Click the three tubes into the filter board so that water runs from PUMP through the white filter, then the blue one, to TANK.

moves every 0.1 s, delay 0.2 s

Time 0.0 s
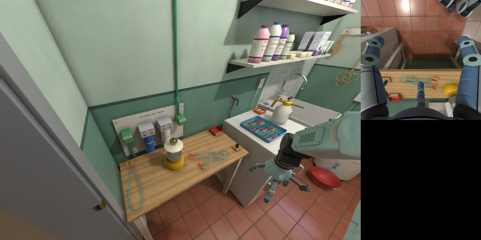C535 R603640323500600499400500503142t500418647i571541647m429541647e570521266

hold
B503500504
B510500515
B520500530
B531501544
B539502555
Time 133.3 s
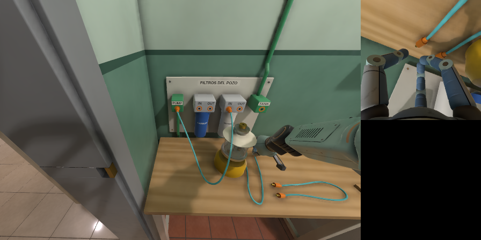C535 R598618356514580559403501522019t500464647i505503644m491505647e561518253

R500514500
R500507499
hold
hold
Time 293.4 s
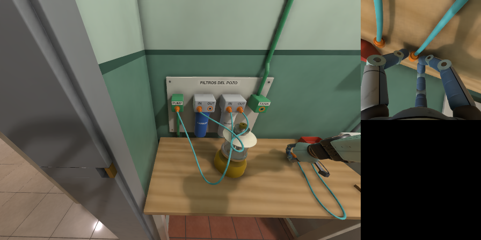C535 R646627354517582555404502526018t500465647i504501644m491506647e582530268

hold
R500501500t500499500
Rt500500499m501499499
hold
Rt500509500i500502500
Rt500505503
Rt500511499
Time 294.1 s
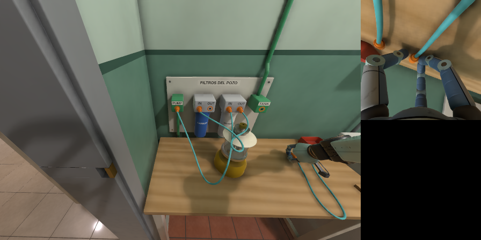C535 R647628354517582555404502526018t500465646i503501644m491506647e583531268

Rt500513497
Rt500514496i500500499
Rt500511497m501499500
Rt500509497i500496499
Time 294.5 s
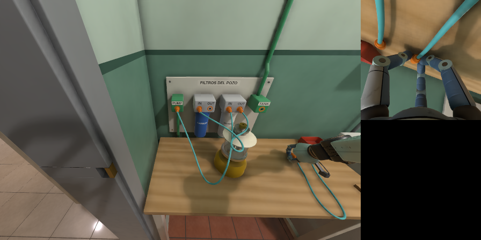C535 R647627354517582555404503526012t500474646i504503644m491506647e583531268

Ri500493499
Ri499490499m502497499
Rm503495498
Rm502497498
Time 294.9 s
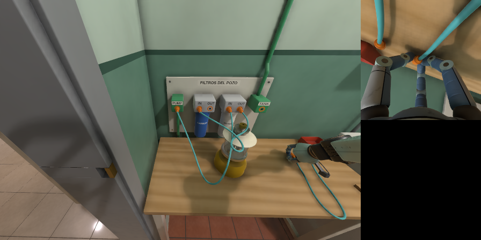C535 R647627354517582555404502526011t500478646i504505644m490507647e583531268

Rm502499499
hold
R500500501
R500492501501499500500
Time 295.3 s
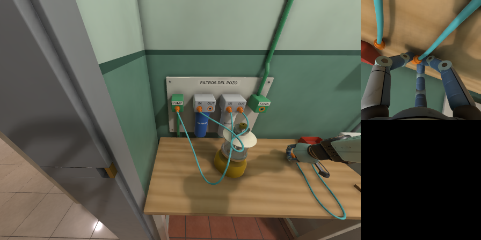C535 R647627354517582555404502526011t500477646i503504645m490506647e583531268

R500482500502500501500
R499471500504500501500
R497464500505500501500
R493457499506500503500
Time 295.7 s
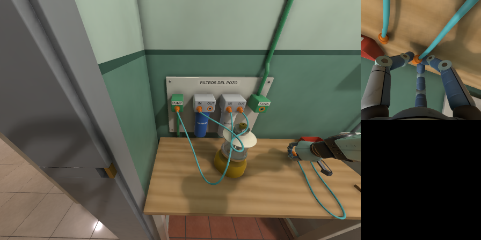C535 R646622354516581557403501526011t500477646i505504646m490506647e582529267

R487453498506499504500
R481452498506498504500
R477453498506497505500m502498499
R472457497505496505500m503497498
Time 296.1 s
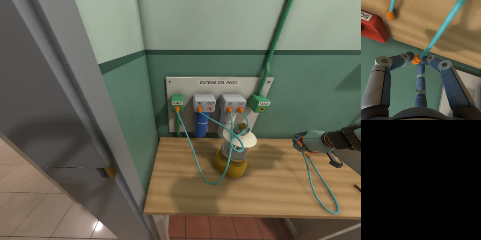C535 R642603354512576564403495525011t500477646i505504646m490506647e576524260

R468461497504495505500m504496497
R462464498504494505500
R459469499503494505500m505496497
R456475501502493504500
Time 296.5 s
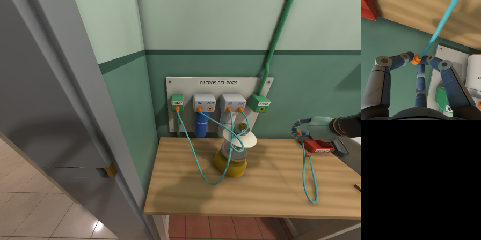C535 R629585353503572570403486519011t500477646i505504646m491505647e567518252

R456481502501493503500
R459488504500493503500
R462493505499494502500
R468499507499495501500
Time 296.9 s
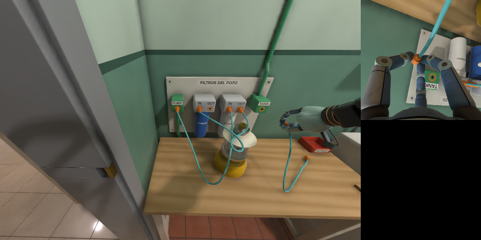C535 R610574353493570571402481509011t500476646i506504646m492505646e559515244

R473501507499496501500
R480502507
R486502505
R492502503500499500500
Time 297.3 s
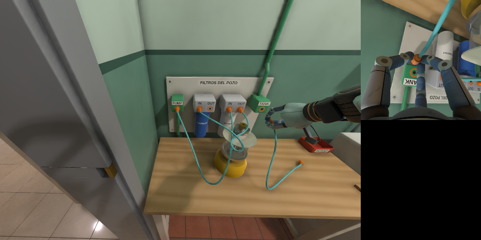C535 R596574356487571570402479503011t500476646i506504646m492505646e556514241

hold
hold
hold
hold
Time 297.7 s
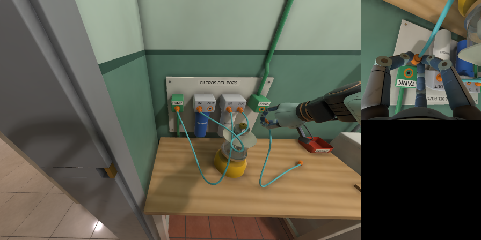C535 R593575357486571569402479502011t500476646i506504646m492505646e556514241

hold
hold
hold
hold
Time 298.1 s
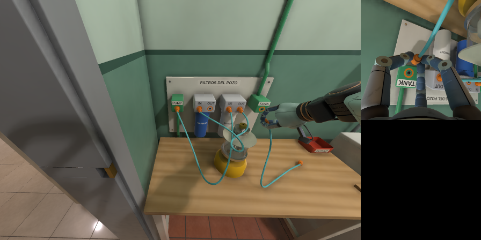C535 R593575357486571570402479502011t500476646i506504646m492505646e556514241

hold
hold
hold
hold
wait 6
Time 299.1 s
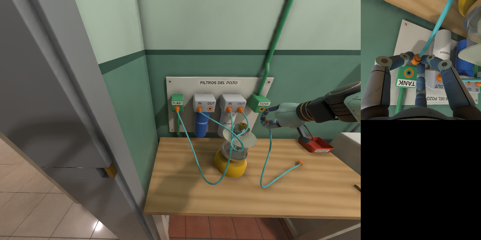C535 R593575357486571570402479502011t500476646i506504646m492505646e556514241

hold
hold
hold
hold
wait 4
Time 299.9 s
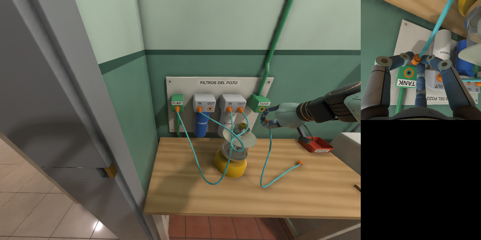C535 R593575357486571570402479502011t500476646i506504646m492505646e556514241

hold
hold
hold
hold
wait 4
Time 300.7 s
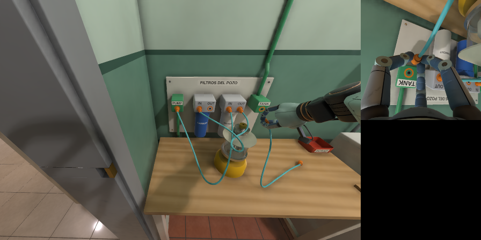C535 R593575357486571570402479502011t500476646i506504647m492505646e556514241

R500493502498500500500
R501485505496501501500
R501484508493502501500
R500485510492503501500
R500490511494502501500
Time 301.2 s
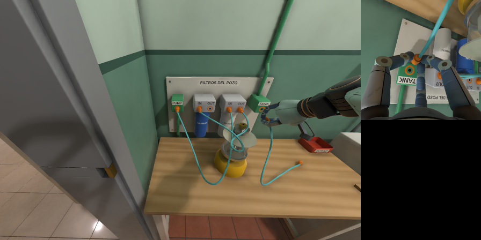C535 R594572358486572568402479503011t500476646i506504647m492505646e557514242

R500495509496501500500
R500498505498501500500
R500499502
hold
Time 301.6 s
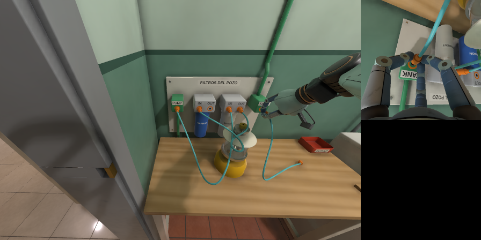C535 R594567362488578561403479508011t500476646i506504647m492505646e560516247

hold
hold
hold
hold
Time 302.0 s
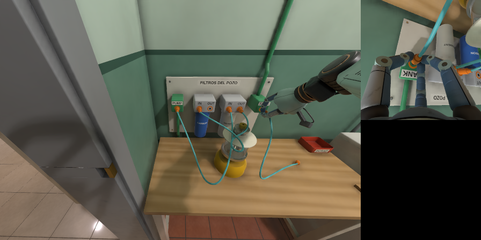C535 R594567362488579561403478509011t500476646i506504647m492505646e560516248

hold
hold
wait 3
R500500501502499500500
R499500501503499500500
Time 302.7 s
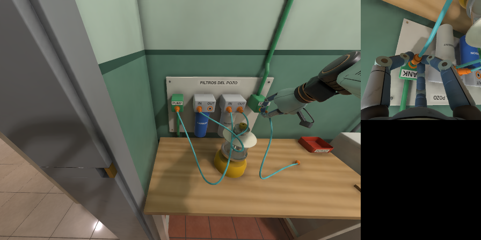C535 R594567362488579561403478509011t500476646i506504647m492505646e560516248

R499500502
R499500503501500500500
R500501503
R500501503
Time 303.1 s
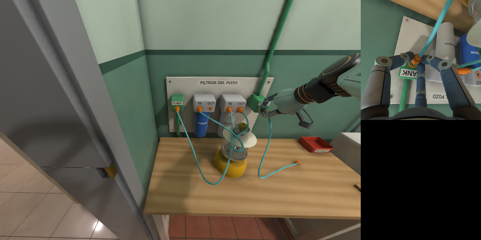C535 R594567363487577563403478507011t500476646i506504647m492505646e560516247

R500500503
R500499503
R500499503
R500499503
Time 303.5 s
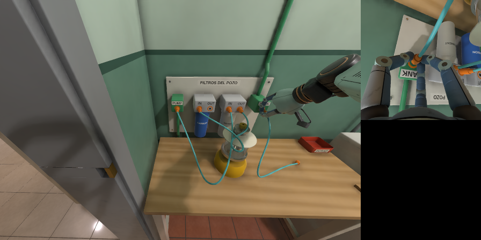C535 R593567364487577563403478507011t500476646i506504647m492505646e560516248

R500499503
R501499504
R500500504
R499500504
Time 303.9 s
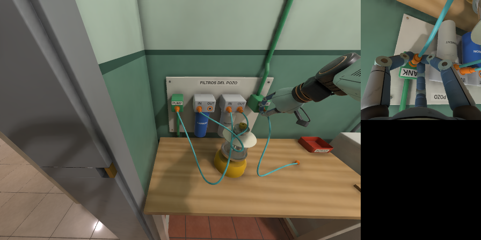C535 R594567365487577563403478507011t500476647i507503647m493505646e560517249

R499500504
R500500504
hold
hold
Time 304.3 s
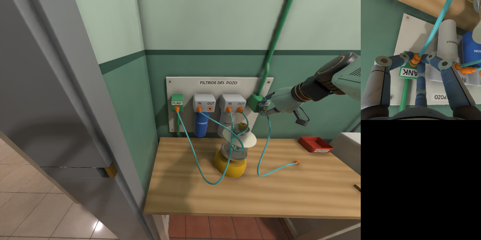C535 R594567366487577563403478507011t500476647i508502647m494504645e561517250

hold
hold
hold
Rt500492500i499500500m496503500
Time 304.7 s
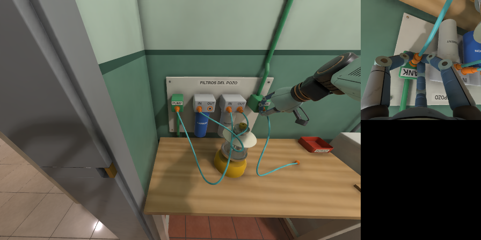C535 R594567366487577563403478507011t500476647i508503647m494504645e561517250

Rt500493499i499500500
Rt500495498m496503500
Rt500493499m494503501
Rt500496501i499499499m493503502
Rt500498501i499498498m490503503
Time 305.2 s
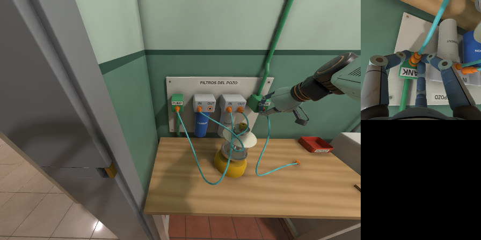C535 R593567367487577563403478507016t500470646i508503647m494505644e561517250

Rt500501501i498498498m490503504
Rm490502504
Ri499498499m491501504
hold
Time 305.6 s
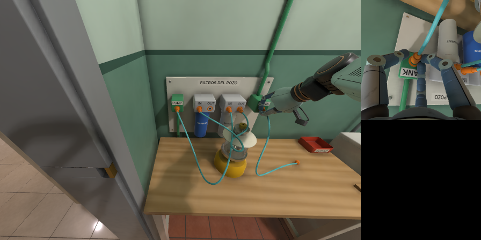C535 R593567366487576563403478507018t500466646i508503646m492506644e561517250

Ri500497500m492500503
Ri500498501m492501503
R501500501500500499500i500498501
R500501499497499496500i500499501m491501504
R498502497494498492500m491502504
R498502496492497491500i499500499m493503503
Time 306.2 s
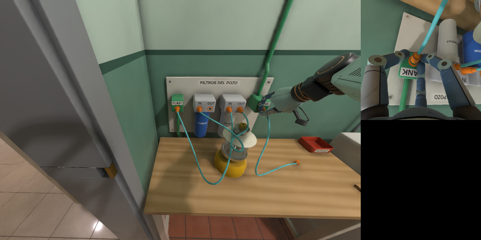C535 R593567366487576563403478507019t500467646i508502648m492505645e561517250

R499503494491497491500i500501499m498504501
R500504492492497491500i500501499m504504498
R500503491493497491500m507501497
R501501494495498494500i501501499m504498498
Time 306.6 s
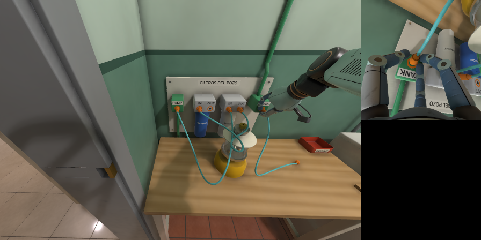C535 R593568364495584555401491504023t500467646i507502647m485507648e560517250

Ri501502500m502497500
hold
Rm500499501
Rt500499500i495498497m501498500
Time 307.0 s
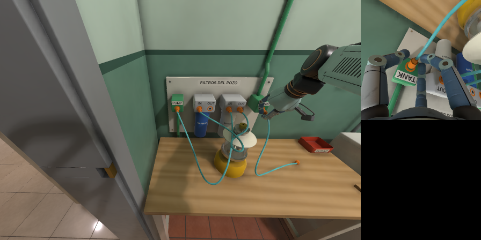C535 R593569361501587549400500502020t500467646i508503646m490507646e560517250

hold
Ri496498498m501499500
Rm501499500
hold
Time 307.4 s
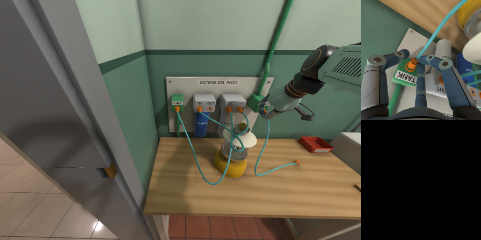C535 R593569361501587549400500502018t500466647i505502644m490506647e560517250

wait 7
Rt500505503
Rt500509500
Rt500514497
Rt500516495
Rt500514496
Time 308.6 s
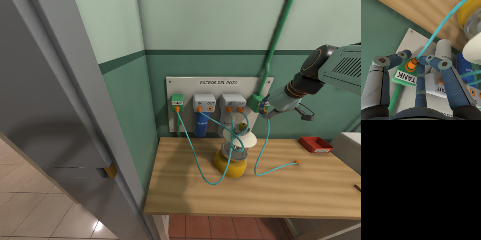C535 R593569361501587549400500502013t500472648i505502645m491505647e560517250

Rt500512496
Rt500513495i499499499m502497499
Ri498498498m503495498
Ri498495497m504493497
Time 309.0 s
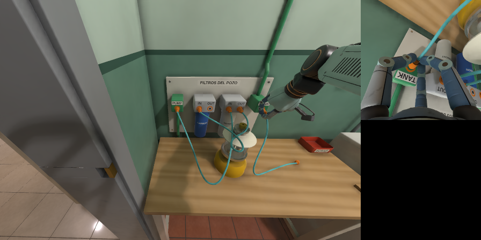C535 R594569361501587549400500502008t500482645i504504645m490507647e560517250

Ri497493496m506490496
Ri497491496m505488495
hold
hold
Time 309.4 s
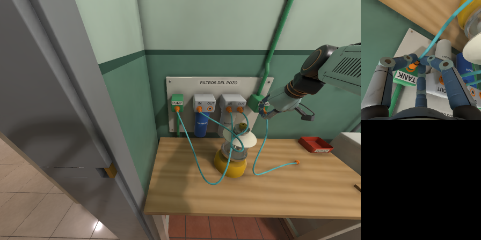C535 R594569361501587549400500502007t500484645i505504644m491507648e560517250

hold
R500499501
R501498502
R501498503
R501498504
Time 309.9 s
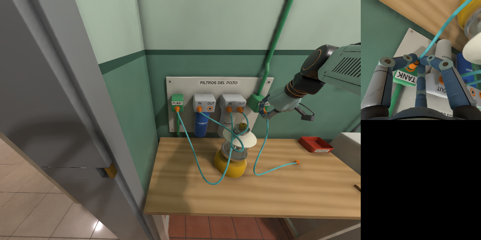C535 R593569361501587549400500502007t500483645i505504644m491507647e560517250

R501498505
R501499506i498498499
Ri496498499
Ri495497498m502490496
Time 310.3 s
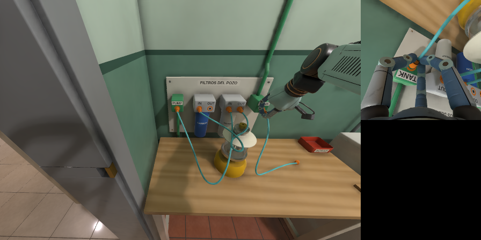C535 R594568362501588548400500502007t500483645i505503644m492506647e561518252

Ri494496498
Ri493495497
Ri493494496
hold
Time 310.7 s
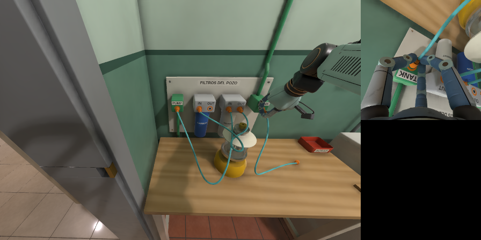C535 R594568362501588548400500502007t500483645i505504645m492507647e561518252

hold
R501499505
R501498505
hold
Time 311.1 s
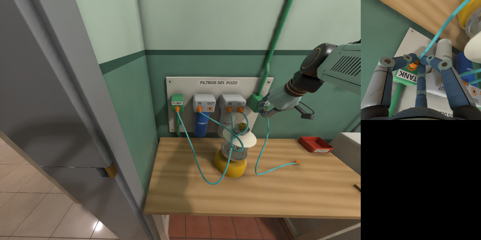C535 R594568362501588548400500502007t500483645i505503646m492507646e561518252

hold
R501499506
R501499508
R500500509
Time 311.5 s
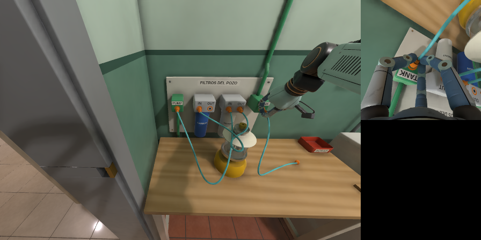C535 R594567363501588548400500502007t500483645i505503645m492507646e561518252

R500501510i499498498m501492498
R500501510m501492498
R500501509
R500500507i496496496
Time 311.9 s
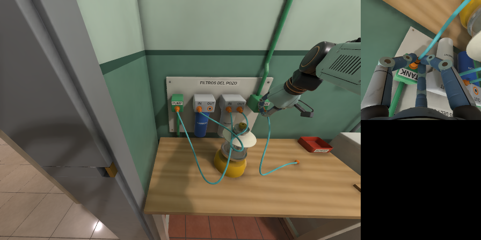C535 R594567364501588548400500502007t500483645i506504646m493507646e561518254

Ri494494495
Ri492493494
hold
hold
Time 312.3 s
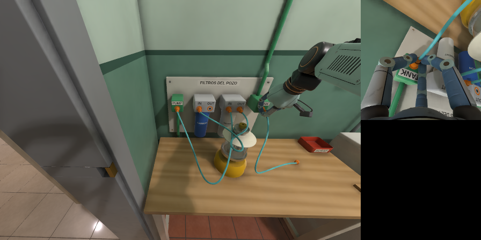C535 R594567365501588548400500502007t500483645i506504645m494507646e562519255

hold
hold
hold
hold
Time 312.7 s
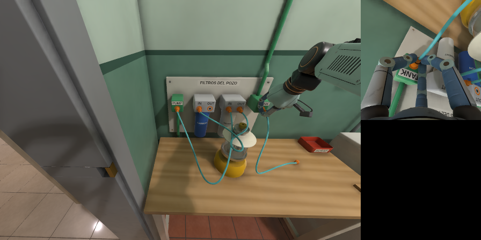C535 R594567365501588548400500502007t500483645i506504645m494507646e562519255

hold
hold
R500501506
hold
hold
